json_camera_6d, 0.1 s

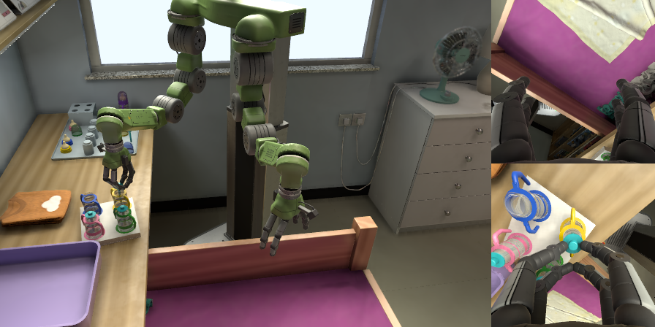R -443 74 1419, -3 84 54, 56 -44 70, 17, tips 19 -15 147, 18 18 147, -18 6 143, -18 -7 143. L 112 204 1136, -3 84 54, -69 38 -62, 126, tips 18 74 147, 18 -74 147, -18 -74 147, -18 74 147. Base. Camera 977, 3 -84 -54
{"right": {"position": [-0.443, 0.074, 1.419], "rotation": [-0.827, -0.324, 0.459, 0.562, -0.439, 0.702], "gripper": 0.017, "thumb": [0.019, -0.015, 0.147], "index": [0.018, 0.018, 0.147], "middle": [-0.018, 0.006, 0.143], "ring": [-0.018, -0.007, 0.143]}, "left": {"position": [0.112, 0.204, 1.136], "rotation": [0.724, 0.391, -0.569, -0.689, 0.376, -0.619], "gripper": 0.126, "thumb": [0.018, 0.074, 0.147], "index": [0.018, -0.074, 0.147], "middle": [-0.018, -0.074, 0.147], "ring": [-0.018, 0.074, 0.147]}, "base": [0.000, 0.000, 0.000]}

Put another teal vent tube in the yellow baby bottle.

{"right": {"position": [-0.444, 0.083, 1.425], "rotation": [-0.827, -0.323, 0.460, 0.561, -0.435, 0.704], "gripper": 0.002, "thumb": [0.019, -0.004, 0.142], "index": [0.018, 0.003, 0.141], "middle": [-0.018, 0.001, 0.142], "ring": [-0.018, -0.003, 0.142]}, "left": {"position": [0.112, 0.205, 1.136], "rotation": [0.724, 0.389, -0.570, -0.690, 0.375, -0.620], "gripper": 0.126, "thumb": [0.018, 0.074, 0.147], "index": [0.018, -0.074, 0.147], "middle": [-0.018, -0.074, 0.147], "ring": [-0.018, 0.074, 0.147]}, "base": [0.000, 0.000, 0.000]}
